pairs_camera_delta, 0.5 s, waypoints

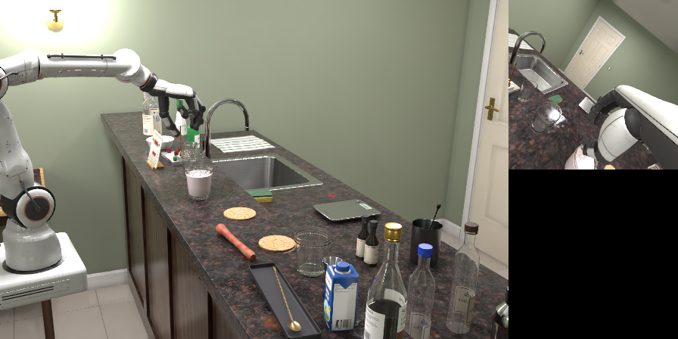R -228 -138 1872, 22 89 40, 82 -39 41, 44, tips 21 34 176, 34 99 178, 9 100 178, -14 57 94, -30 56 85. Base. Camera 647, 1 -96 -29

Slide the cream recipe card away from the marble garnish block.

position x=-13 y=-10 z=+31 rotation rx=+1.9 ry=-2.3 rz=-1.8 thumb thumb_x=+0 thumb_y=+0 thumb_z=+0 ring ring_x=+0 ring_y=+0 ring_z=+0 little little_x=+0 little_y=+0 little_z=+0 | base forward=+0 left=+0 turn_left=+0.0
